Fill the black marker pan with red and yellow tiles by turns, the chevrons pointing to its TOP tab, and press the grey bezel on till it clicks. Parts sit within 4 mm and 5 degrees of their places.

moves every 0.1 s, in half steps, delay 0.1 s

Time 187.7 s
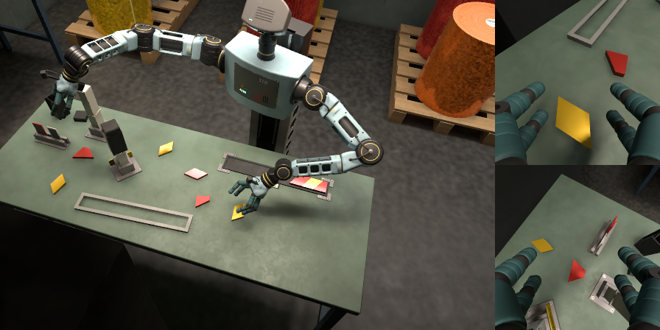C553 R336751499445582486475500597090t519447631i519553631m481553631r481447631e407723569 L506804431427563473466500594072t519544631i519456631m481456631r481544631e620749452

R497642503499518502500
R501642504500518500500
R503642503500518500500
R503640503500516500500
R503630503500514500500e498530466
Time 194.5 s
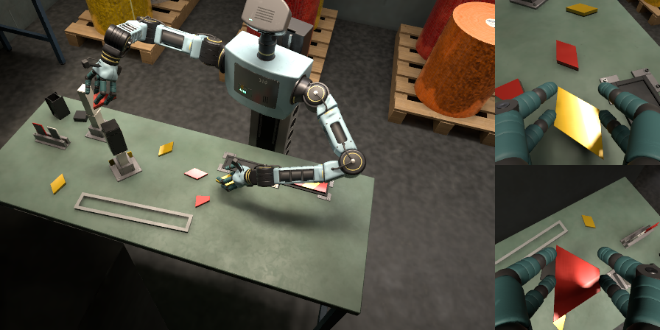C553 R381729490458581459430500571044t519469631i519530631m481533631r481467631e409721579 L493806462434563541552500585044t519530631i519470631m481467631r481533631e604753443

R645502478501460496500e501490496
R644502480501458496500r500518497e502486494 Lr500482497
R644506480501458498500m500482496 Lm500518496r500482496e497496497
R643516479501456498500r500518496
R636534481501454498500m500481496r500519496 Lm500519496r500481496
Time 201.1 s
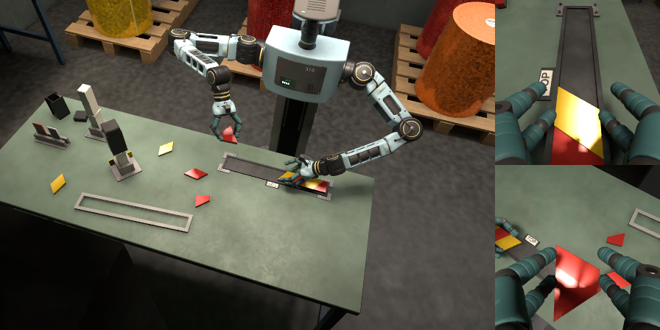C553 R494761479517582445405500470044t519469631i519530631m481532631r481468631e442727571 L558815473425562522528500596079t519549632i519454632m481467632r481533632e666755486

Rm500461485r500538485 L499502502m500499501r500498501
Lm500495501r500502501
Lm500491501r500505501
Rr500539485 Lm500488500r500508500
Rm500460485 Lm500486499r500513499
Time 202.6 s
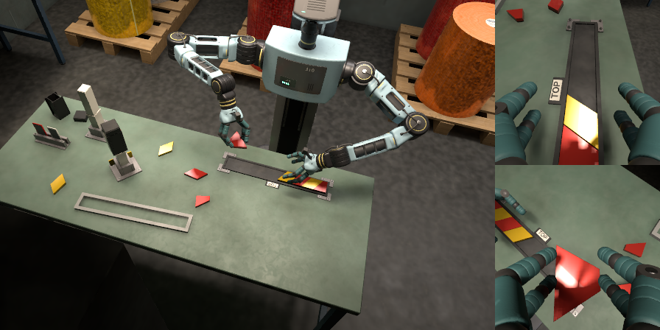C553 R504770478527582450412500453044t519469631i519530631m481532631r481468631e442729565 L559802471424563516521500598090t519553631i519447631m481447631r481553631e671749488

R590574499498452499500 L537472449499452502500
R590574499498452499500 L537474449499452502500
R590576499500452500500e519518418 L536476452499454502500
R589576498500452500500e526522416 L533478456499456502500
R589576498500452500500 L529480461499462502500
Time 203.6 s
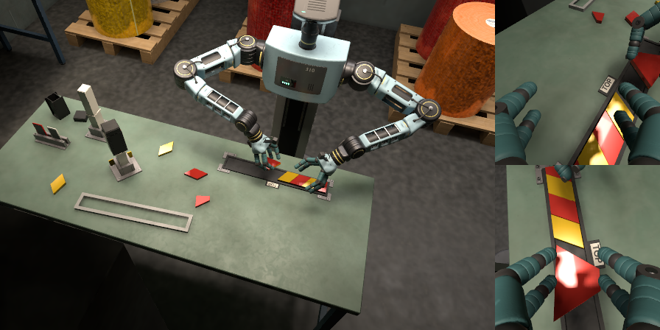C553 R541801477552582477459500409044t519469631i519530631m481532631r481468631e452739534 L571793453425561475469500595090t519553631i519447631m481447631r481553631e680741497

R535530500500482500500
hold
R508506500498496499500
hold
hold
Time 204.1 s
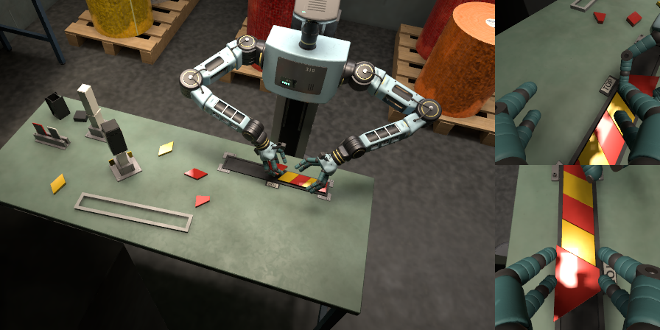C553 R548807476554582484471500404044t519469631i519530631m481532631r481468631e457743527 L571793453425561475468500595090t519553631i519447631m481447631r481553631e680741497

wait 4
L497500503
hold
hold
hold
R497512501
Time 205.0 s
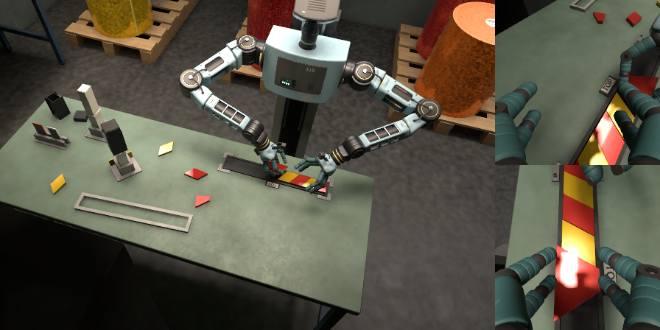C553 R548807476555582483471500404044t519469631i519530631m481532631r481468631e457743527 L571793453425561475468500595090t519553631i519447631m481447631r481553631e680741497

R496524501501500498500
R496534501
R496534501
R502528501
R506520500
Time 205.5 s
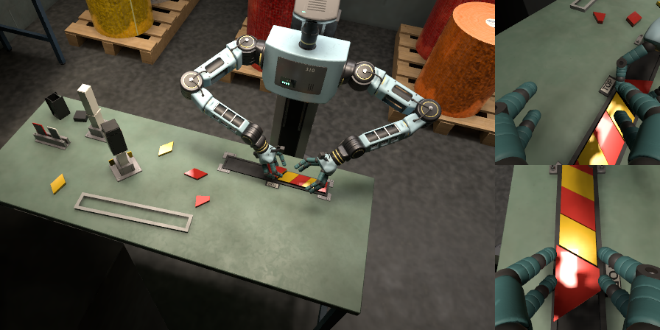C553 R548812476555582484471500404044t519469631i519530631m481532631r481468631e457745528 L571793453425561475468500595090t519553631i519447631m481447631r481553631e680741497

R506514500
R504512501
hold
R499504502
R499502502
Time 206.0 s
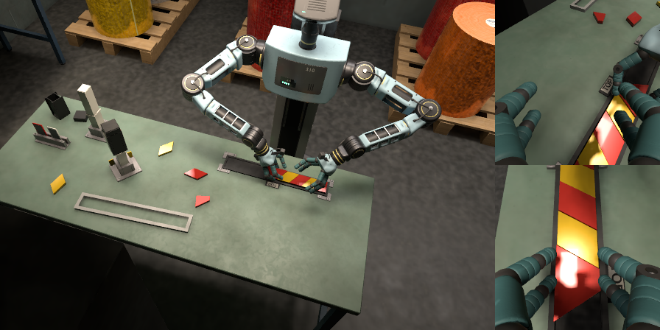C553 R548815476555582484471500404044t519469631i519530631m481532631r481468631e458747527 L571793453425561475468500595090t519553631i519447631m481447631r481553631e680741497

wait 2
Rt500488500i500513500m500470491r500530491 Lt500496500i500505500m500505500r500495500
Rt500478500i500523500m500482498r500519498
Rm500485499r500515499 Lt500496500m500505500r500495500
Rm500489500r500511500 Lt500496500i500505500m500505500r500495500
Rm500493500r500507500 Lt500496500i500505500m500505500r500495500
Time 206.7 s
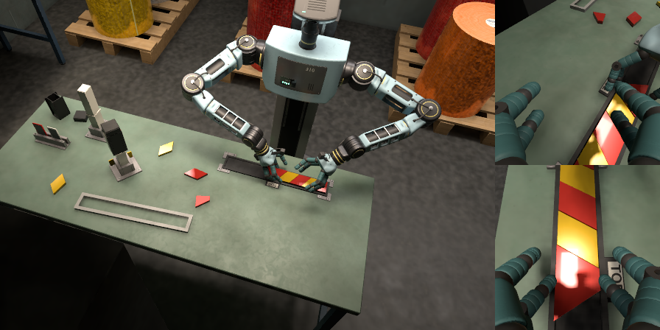C553 R548815476555582484471500404083t519450632i519549632m481533632r481467632e458747527 L571793453425561475468500595082t519549631i519451631m481451631r481549631e680741497

Rm500497500r500504500 Lt500496500
Rt500499500m500501501r500501501 Li500505500m500505500r500495500
Rm500505501r500497500 Lt500490500i500516500m500516500r500484500
Rm500509501r500494500 Lt500496500i500506500m500506500r500493500
Rm500513500r500491499 Lt500501500i500497500m500497500r500503500
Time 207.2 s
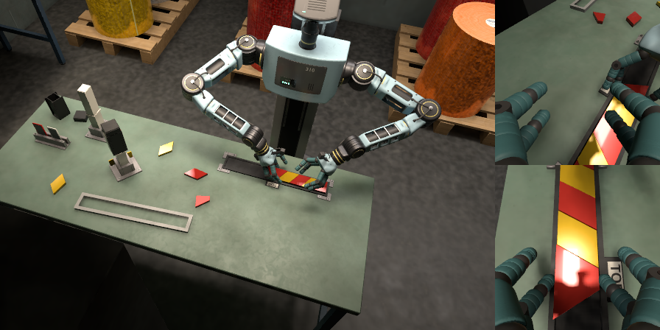C553 R548815476555582483471500404089t519447631i519553631m481533633r481464633e458747527 L571793453425561475468500595063t519541631i519462631m481462631r481538631e680741497

Rm500516500r500487499 Lt500504500m500492500r500508500
Rm500514499r500487499
Rm500510498r500490499
Rr500494499
R499488502r500497499 L499506502
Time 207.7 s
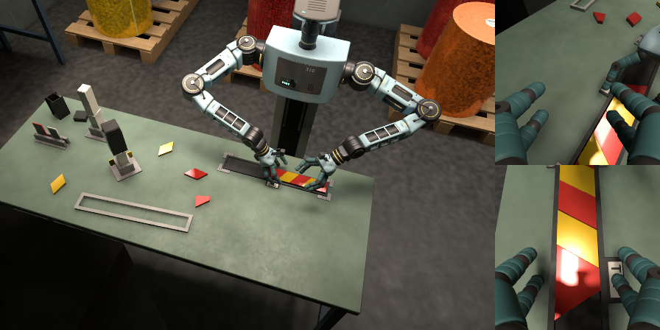C553 R548815476555582484471500404089t519447631i519553631m481551632r481449632e458747527 L571793453425561475468500595071t519544631i519456631m481456631r481544631e680741497

R499470502 L500520500501500498500
R497442501e489468503 L500536500
R491416501500502500500 L501548503
R477396501500506500500 L501552503
R456386499500510500500 L501548503
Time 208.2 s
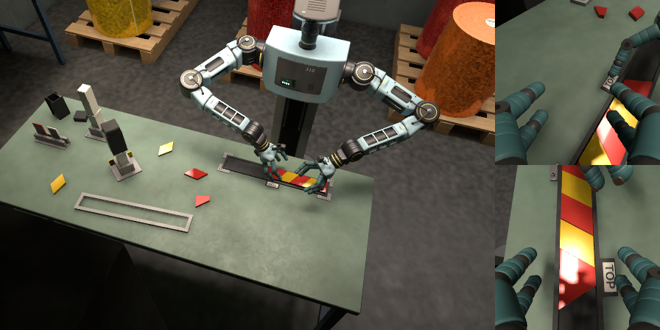C553 R548806476555582483471500404089t519447631i519553631m481553631r481447631e457743527 L571799453425562475469500595071t519544631i519456631m481456631r481544631e679743496

R437382499500516500500 L499534502
R423382497500518500500
R419384498500520500500
R417384497502520501500
R417384497502522501500e472458565
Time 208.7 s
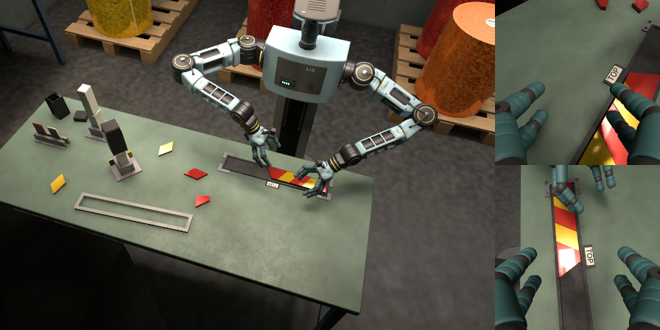C553 R534783475553582476460500408089t519447631i519553631m481553631r481447631e449733538 L571804453425562475469500595071t519544631i519456631m481456631r481544631e678745495

R417384497500522500500e480458559
R415384497500522500500
R415386497500522500500
R415386497502522501500
R417386497502522501500
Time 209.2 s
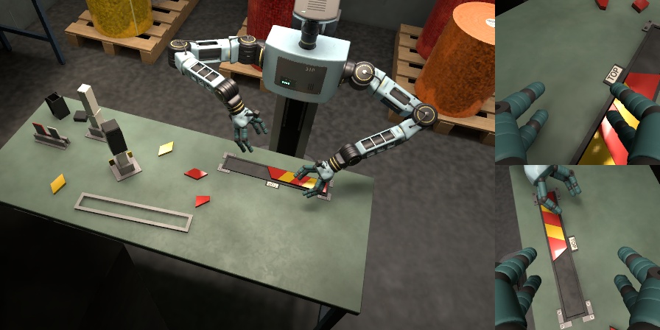C553 R517760474549582469446500416089t519447631i519553631m481553631r481447631e444726550 L571804453426562475469500595071t519544631i519456631m481456631r481544631e678745495

R417384497500522500500
R415384497500522500500
R419388498500520500500
R423396497500518500500
R435412499500516500500e505472506
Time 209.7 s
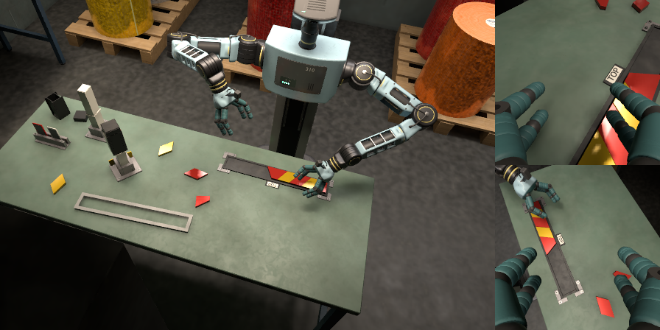C553 R500737473544582462434500425089t519447631i519553631m481553631r481447631e444721556 L571804453426562475468500595071t519544631i519456631m481456631r481544631e678745495

R450430499500514500500e505478497
R466452500e504480499
Re503488497
R493488502499502502500
hold
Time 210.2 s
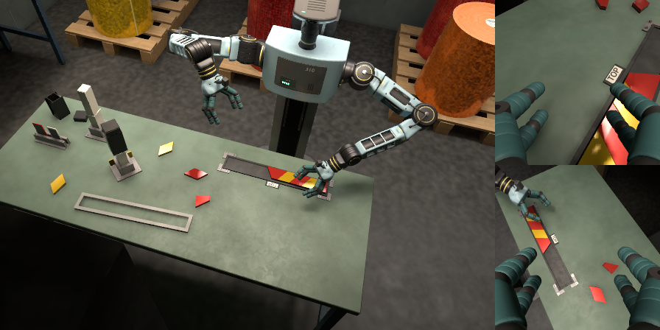C553 R492725472541582459429501429089t519447631i519553631m481553631r481447631e444717557 L571804453426562475468500595071t519544631i519456631m481456631r481544631e678745495

hold
hold
hold
B500496501
B500490503
B501482505
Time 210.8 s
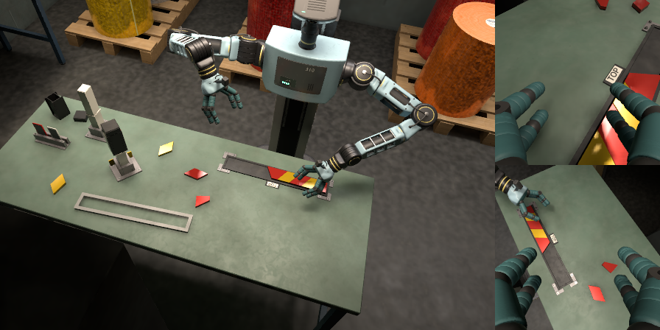C553 R492725472540582459429500430089t519447631i519553631m481553631r481447631e444717557 L570804453425562475468500595071t519544631i519456631m481456631r481544631e678745495

B501474507
B501466509
R495500503 B502460511
B502454512
L499500502 B502448514
